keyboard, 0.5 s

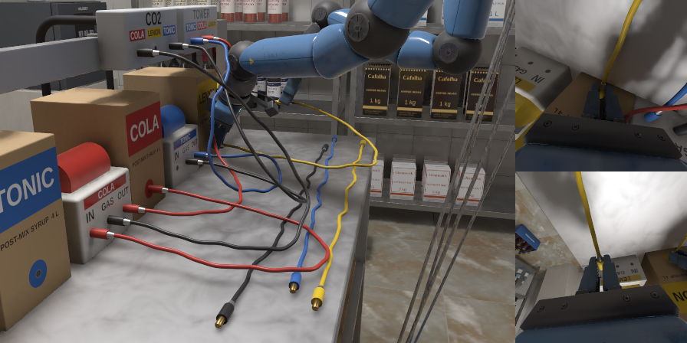R 73 251 1347, -41 90 11, -26 0 -96, 12. L -93 315 1172, -31 85 42, -27 34 -90, 12. Base. Camera 364, 0 31 95, 100 0 0

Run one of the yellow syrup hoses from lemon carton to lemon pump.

R> x12 L> x12
